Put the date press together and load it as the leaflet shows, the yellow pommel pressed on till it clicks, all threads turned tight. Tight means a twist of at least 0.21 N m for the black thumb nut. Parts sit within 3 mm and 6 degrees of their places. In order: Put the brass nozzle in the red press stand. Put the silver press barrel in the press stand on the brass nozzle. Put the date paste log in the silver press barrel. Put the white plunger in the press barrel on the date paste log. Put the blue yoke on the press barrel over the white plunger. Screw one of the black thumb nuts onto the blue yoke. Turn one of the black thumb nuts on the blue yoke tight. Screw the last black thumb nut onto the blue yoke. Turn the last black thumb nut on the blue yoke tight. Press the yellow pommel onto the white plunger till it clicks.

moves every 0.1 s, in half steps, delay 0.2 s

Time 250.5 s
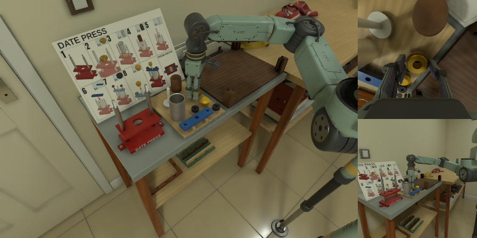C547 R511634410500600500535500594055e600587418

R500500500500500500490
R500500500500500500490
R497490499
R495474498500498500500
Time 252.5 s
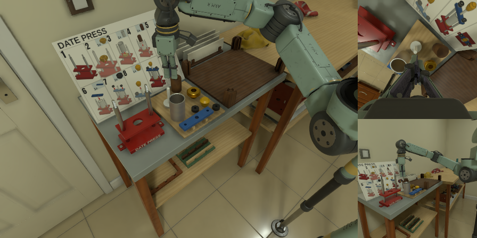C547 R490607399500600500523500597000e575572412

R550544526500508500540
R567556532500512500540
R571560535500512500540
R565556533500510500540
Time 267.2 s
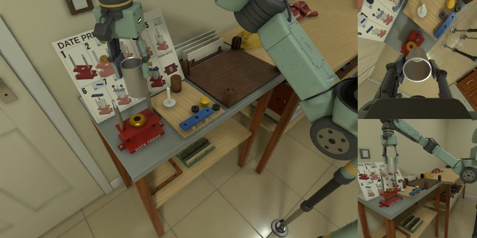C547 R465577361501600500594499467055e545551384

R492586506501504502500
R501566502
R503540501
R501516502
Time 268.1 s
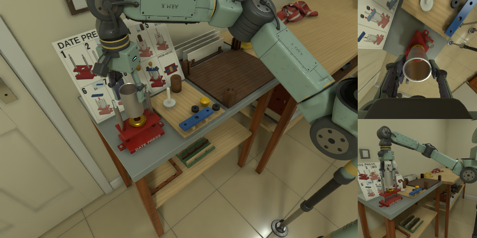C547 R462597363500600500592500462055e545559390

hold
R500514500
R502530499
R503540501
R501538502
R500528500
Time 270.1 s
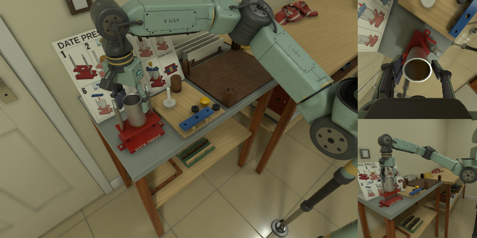C547 R462606363500600500592500462068e545562393

R531432529
R555470552
R568506573500498500500
R566524581
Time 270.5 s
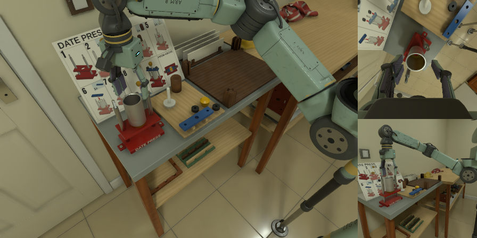C547 R467593367500600500592500462068e552558394

R558532583499498498500
R549538587
R541542589
R536544589500498500500
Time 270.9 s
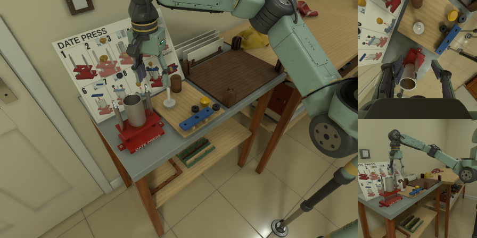C547 R480598384500600500593500463068e567562404

R533546591
R532546590
R528544587502498499500
R526540579
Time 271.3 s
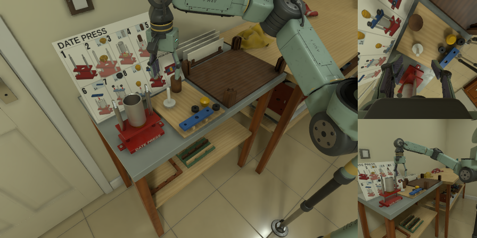C547 R487607403499600500593500464068e576568410

R519530562
R515522546
R508512523
hold
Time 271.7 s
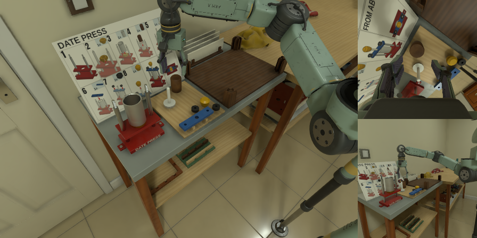C547 R492615419500600500594500465068e581573413

hold
hold
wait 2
R500510500500500500488
R500522500
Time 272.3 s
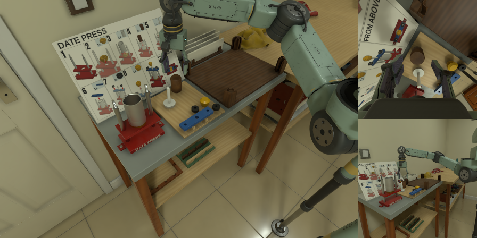C547 R493616421500600500594500465068e581573413

R501534502
R500536500
R500528500
R500520500
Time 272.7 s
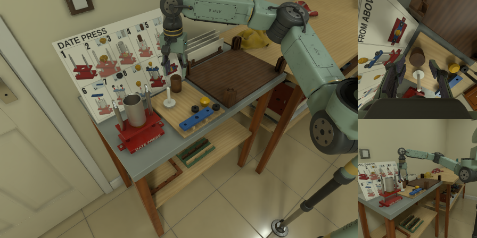C547 R493621421500600500594500465056e582576414

R500510500
hold
hold
R500500500500500500480
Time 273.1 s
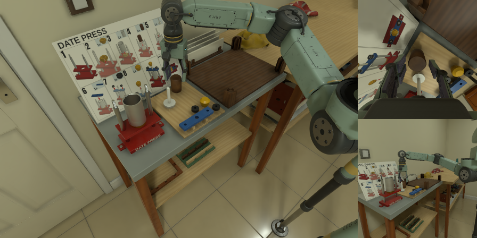C547 R493625421500600500594500465056e582577414

hold
hold
hold
hold
hold
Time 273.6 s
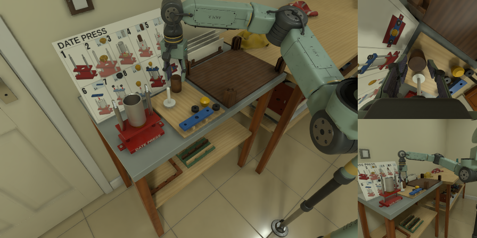C547 R493625421500600500594500465043e582577414

hold
hold
R497498499
R488488490
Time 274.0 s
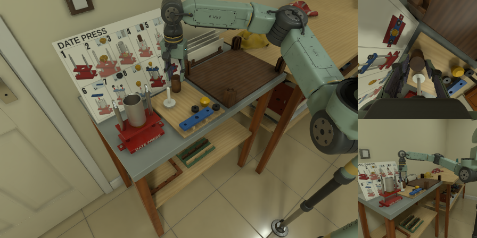C547 R493625421500600500594500465038e582577414

R477472478500498500500
R461450464
R445432452500498500500
R440424446
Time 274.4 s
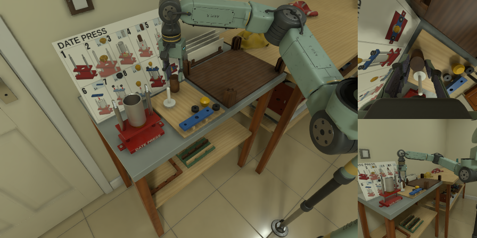C547 R490621418500600500594500466037e577575413

R438424443500498500500
R441426445
R440426443500498500500
R441426441
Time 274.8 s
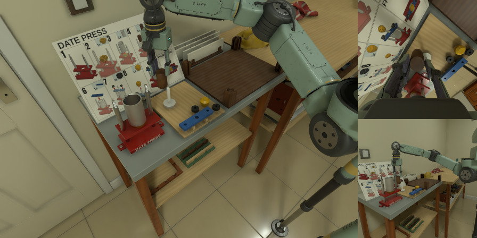C547 R477606406500600500594500467037e562567405

R444428437500498500500
R453432432501498502500
R462436420501498502500
R477444410
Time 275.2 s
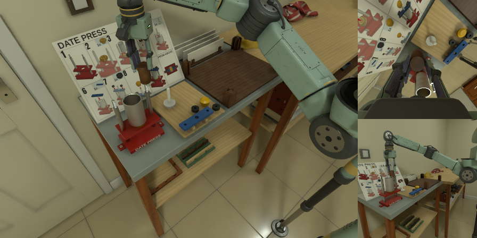C547 R465590394500600500595499468037e548560393

R489456404500498500500
R501470404
R506484409500498500500
R506504438
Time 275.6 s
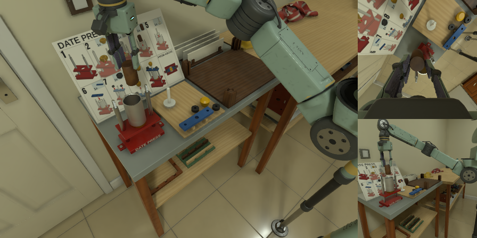C547 R461579374500600500595500469037e542555385

R504516469
R502514490
hold
hold
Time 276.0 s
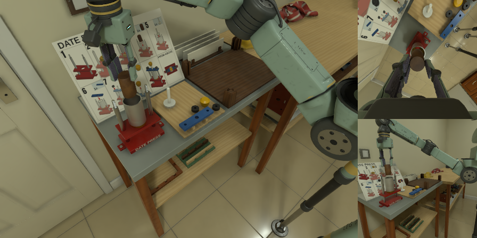C547 R462580363500600501595500470037e542555384

hold
hold
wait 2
R501512502
R501524502
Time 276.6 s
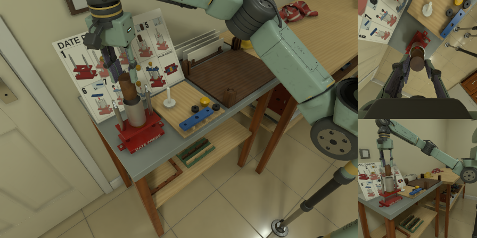C547 R462580363500600500595500470037e542555384

R499536503
R499540503
R501544502e509512518
R500544500
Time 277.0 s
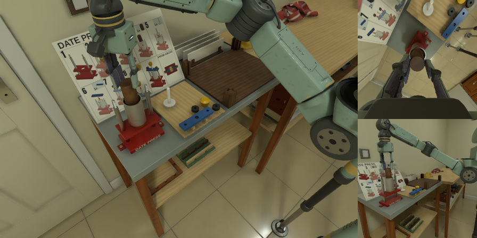C547 R462587363500600500595500470037e543558388

R500538500
R500528500
R500520500
R500514500
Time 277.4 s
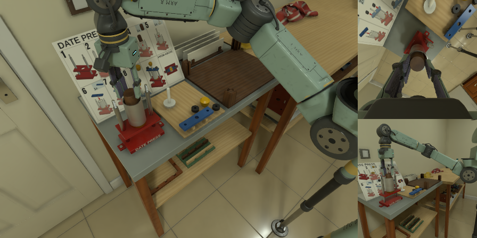C547 R462595363500600500595500470037e544560390

hold
R500502500
hold
hold
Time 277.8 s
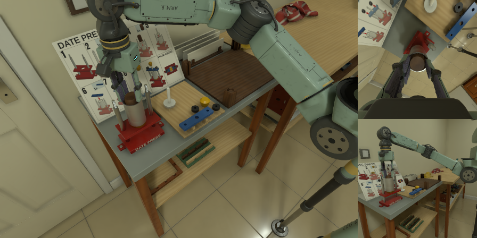C547 R462598363500600500595500470037e544561391

R502500499500500500515
hold
hold
hold
hold
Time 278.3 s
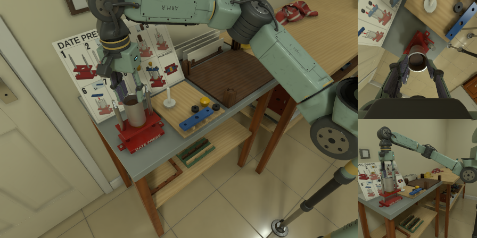C547 R462598363500600500595500470052e545561391

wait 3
R501482502
R503462505
R516444521
R530446543
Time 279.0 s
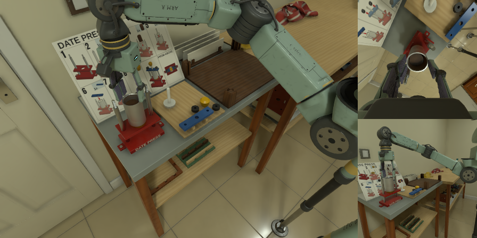C547 R462595364500600500595500470052e545559390

R545474567
R552516577500502500500
R555540582
R555546582500502500500
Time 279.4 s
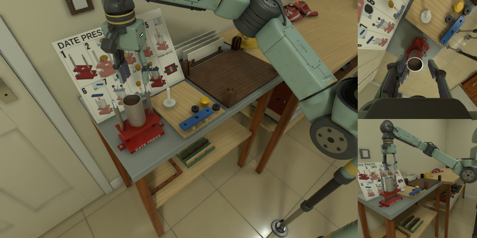C547 R469588374500600500595500469052e554558396

R553548578500502500500
R550554573
R540564558499502498500
R530568543
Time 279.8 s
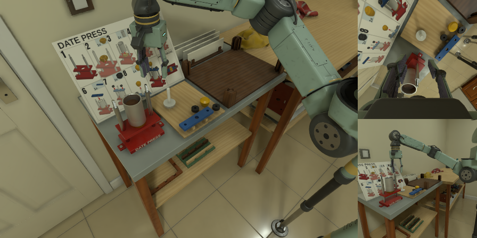C547 R481598391499600500595501468052e568564406

R515556524
R506536508
R501516502
R500504500
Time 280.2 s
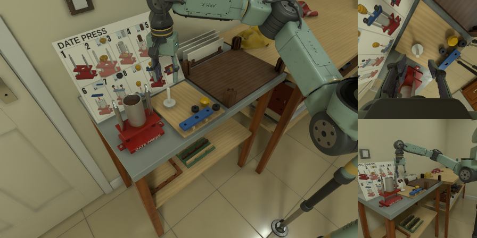C547 R486610399500600500595500467052e573570410

hold
hold
R500500500
hold
hold
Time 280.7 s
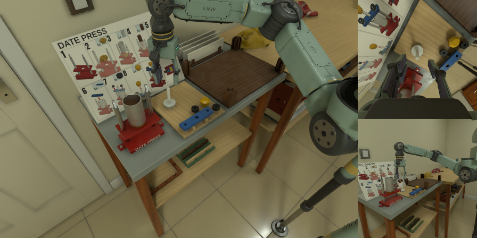C547 R486611399500600500594500467052e573570410

R500512500500500500478
R500526500
R500542500
R500550500
R499548503
